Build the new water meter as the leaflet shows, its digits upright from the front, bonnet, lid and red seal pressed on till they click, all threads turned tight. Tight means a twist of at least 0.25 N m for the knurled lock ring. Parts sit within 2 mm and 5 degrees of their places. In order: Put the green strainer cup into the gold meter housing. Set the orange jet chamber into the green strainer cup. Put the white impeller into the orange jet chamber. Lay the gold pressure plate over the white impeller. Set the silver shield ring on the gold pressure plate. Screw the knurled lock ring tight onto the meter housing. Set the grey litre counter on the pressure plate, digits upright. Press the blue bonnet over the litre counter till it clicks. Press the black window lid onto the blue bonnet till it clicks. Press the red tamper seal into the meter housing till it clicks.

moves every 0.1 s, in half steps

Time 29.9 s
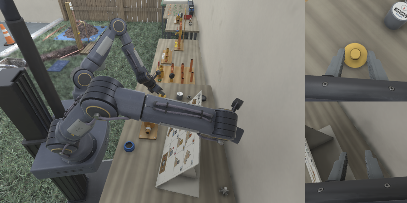C541 R569633355538577551580501440031e470570334 L516695498552579534555500417039e450583504

R553558416500532497500
R543564418500530497500
R530570420502528496500
R511582426502526496500
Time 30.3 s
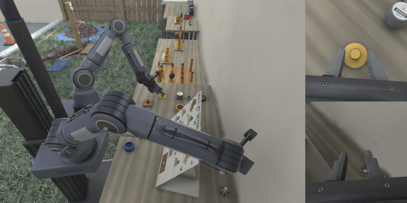C541 R578649337549576543565500424031e476578329 L516695498552579534555500417039e450583504

R495588440500520497500
R484598460499516498500
R479606478500514500500
R484608494
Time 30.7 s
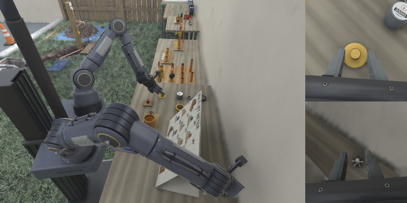C541 R575671329554575537556500417031e478583324 L516695498552579534555500417039e450583504

R495606503500504500500
R505594511
R512578514
R509544509
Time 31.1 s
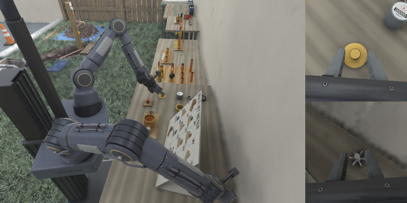C541 R577688331554576537555500417031e484595321 L516695498552579534555500417039e450583504

R502514503
hold
hold
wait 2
R497498502 L498500501
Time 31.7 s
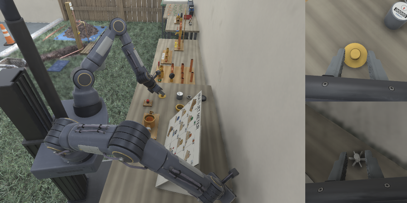C541 R577690331555575536555500417031e485596321 L516695498552579534555500417039e450583504

hold
L497500502
hold
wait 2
R500504500
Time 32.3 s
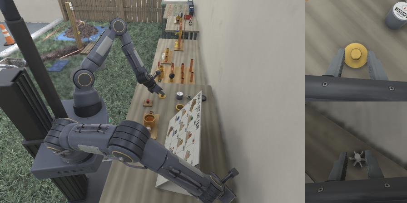C541 R577690332555575536555500417031e485596321 L515695499552579534555500417039e450584504

R503512500500500497500
R506518501
R505518504
R503516505
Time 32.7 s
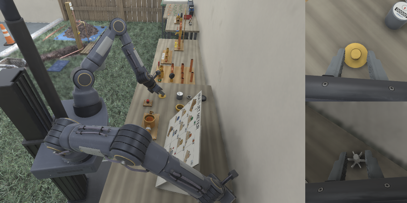C541 R578694332555575537555500417031e486599320 L515695499552579534555500417039e450584504

R502514503500500500477
R501506502
R500502500
R500500500
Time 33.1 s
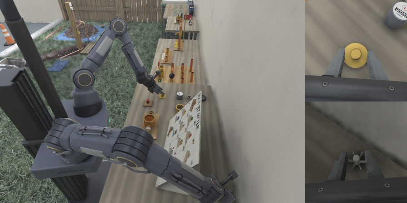C541 R579696332555575537555500417031e487601320 L515695499552579534555500417039e450584504

hold
hold
hold
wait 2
R497460500
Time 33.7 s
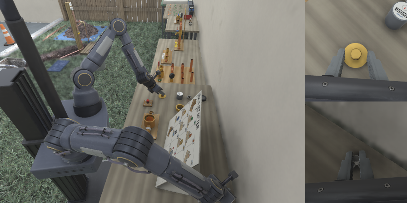C541 R579696332555575537555500417011e487602320 L515695499552579534555500417039e450584504

R497420500
R497394500
R496392498
R498390497
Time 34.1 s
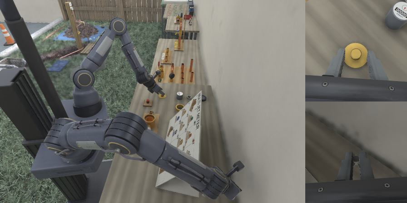C541 R579677332555575537555500417011e482589324 L515695499552579534555500417039e450584504

R498390497
R496390498
R493390500
R490390502
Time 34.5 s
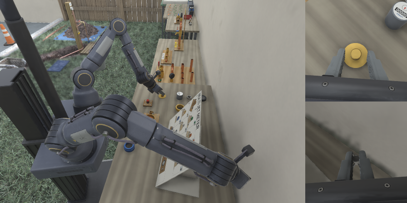C541 R578653331555575537555500417011e476578328 L515695499552579534555500417039e450584504

R483392507
R474396518
R463402531
R452418546
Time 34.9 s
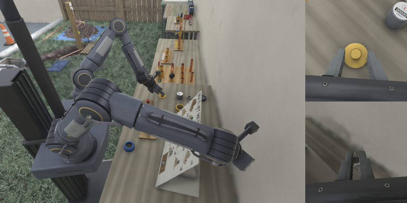C541 R574634334555575537555500417011e466568332 L515695499552579534555500417039e450584504

R441432559
R435452568
R433466574
R427478581
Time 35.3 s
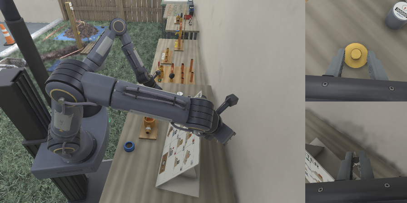C541 R560620350556575537555500417011e451558335 L515695499552579534555500417039e450584504

R427488581498498501500
R427496581500494500500
R425504585500488500500
R426510582501482502500
